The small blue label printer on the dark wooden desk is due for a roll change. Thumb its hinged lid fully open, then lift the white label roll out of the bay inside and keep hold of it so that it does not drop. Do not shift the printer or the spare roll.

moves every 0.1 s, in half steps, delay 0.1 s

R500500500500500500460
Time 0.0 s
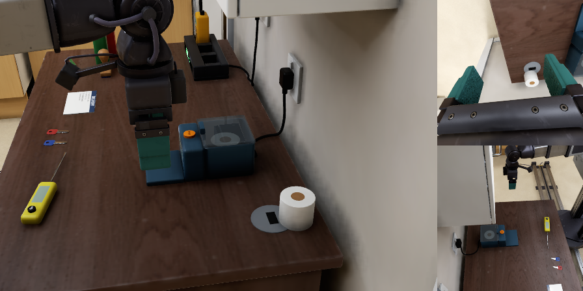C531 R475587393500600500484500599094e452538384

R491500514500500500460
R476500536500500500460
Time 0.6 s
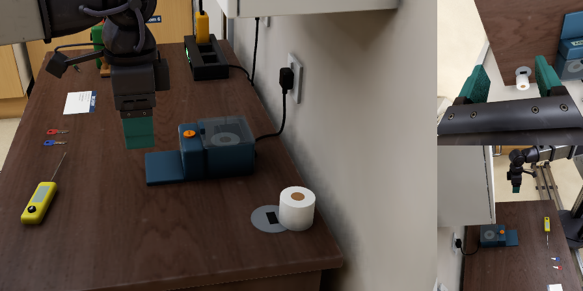C531 R468587405500600500484500599066e446538392

R457500601
R462500603
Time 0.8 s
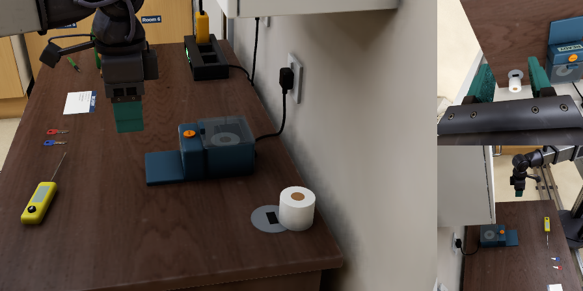C531 R462587417500600499484501599046e441538403

R465500607
R470500606502502501500
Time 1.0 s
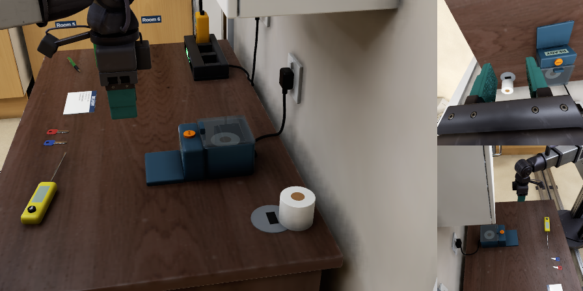C531 R459587427500600499484501599046e439538412

R474500608
R478500607
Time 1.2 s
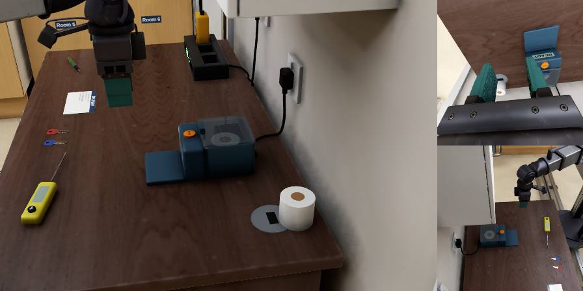C531 R457587434500600500485500599046e438538416

R479500610
R482500609
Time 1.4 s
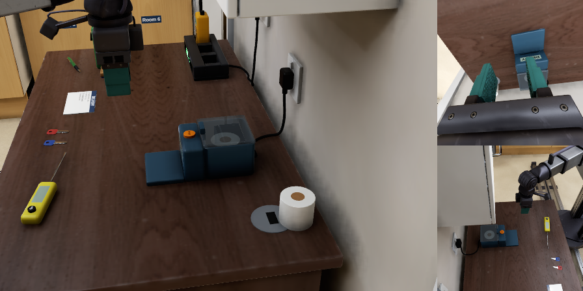C531 R455587444500600500485500599046e436538425

R484500597
R489500573
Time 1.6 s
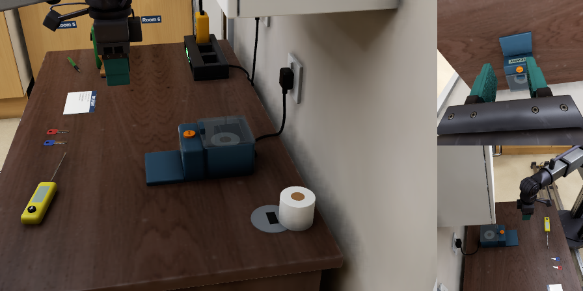C531 R453587455500600500485500599046e436538434

R494500545
hold
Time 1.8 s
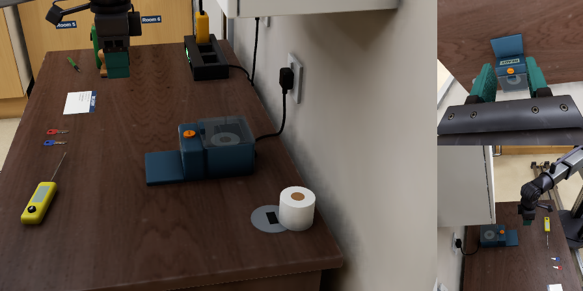C531 R452587462500600500485500599046e435538443

hold
R500500500
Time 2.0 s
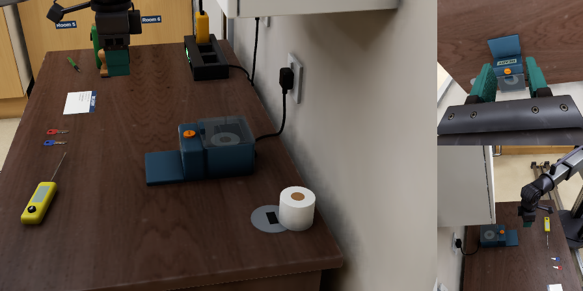C531 R451587462500600500485500599046e435538444

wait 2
R500508500e500508500
R500522500e500522500
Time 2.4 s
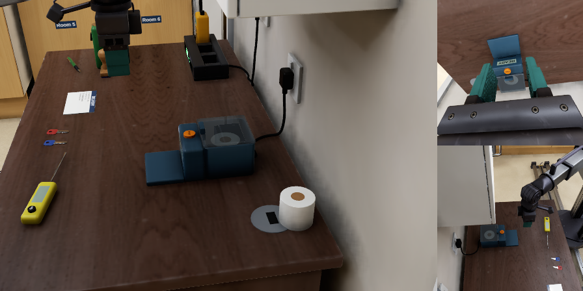C531 R451587463500600500485500599046e435539444

R500540500e500538500
R500554500e500548500
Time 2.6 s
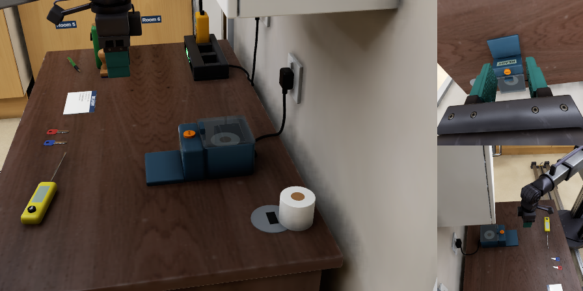C531 R451590463500600500485500599046e435542444

R500564500e500552500
R500564500e500552500
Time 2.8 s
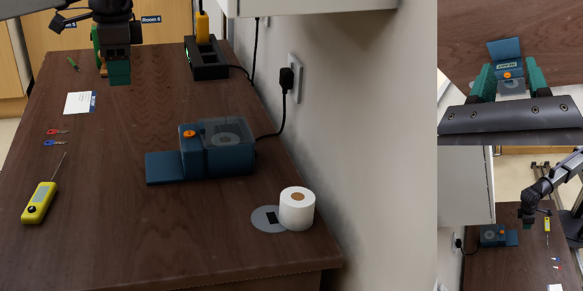C531 R451595463500600500485500599046e435547444

R500564500e500552500
R500564500e500550500
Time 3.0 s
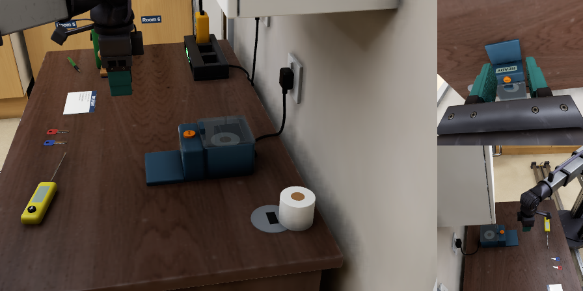C531 R451598463500600500485500599046e435550444

R500564500e500550500
R500564500e500550500
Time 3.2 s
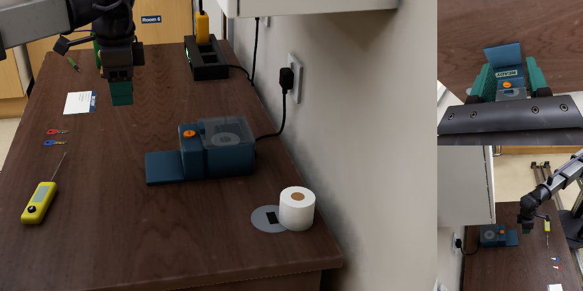C531 R451603463500600500485500599046e435555444

R500566500e500552500
R500562500e500550500
